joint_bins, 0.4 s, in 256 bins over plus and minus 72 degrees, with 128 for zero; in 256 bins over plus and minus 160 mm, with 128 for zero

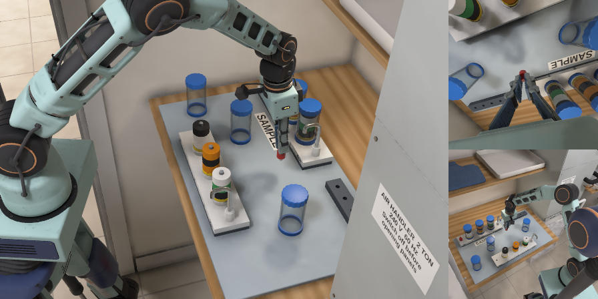R joints -9 41 28 96 -30 43 34, 520 270 120, 13 4 -99, -30 95 0, 8. Torso joints 424. Base. Camera 430 -692 989, -4 73 -68, 100 6 1

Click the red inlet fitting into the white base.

114 118 129 144 127 123 148 0 128 128 128 128
